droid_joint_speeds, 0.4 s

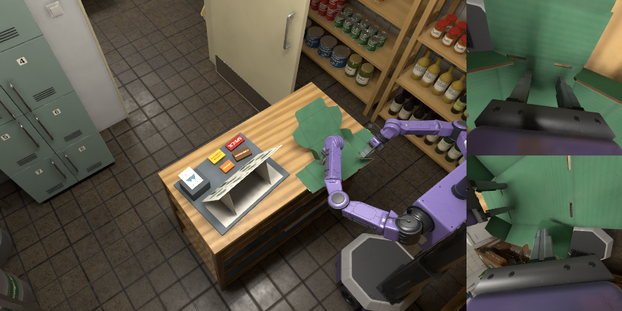R joints 59 47 110 107 65 74 33, 490 -62 926, 9 55 -83, 0 -83 -56, 0. L joints 70 24 102 72 44 101 105, 581 96 876, 0 -10 -99, 100 0 0, 50. Torso joints 779. Base. Camera 43 1091 2583, 44 -30 -85, -58 -81 -2

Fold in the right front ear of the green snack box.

[-0.32, 0.52, 0.24, 0.35, 0.08, -0.41, 0.03, 0.99, 0.00, 0.00, 0.00, 0.00, 0.00, 0.00, 0.00, 0.46, -0.001, 0.000, 0.000, 0.000]
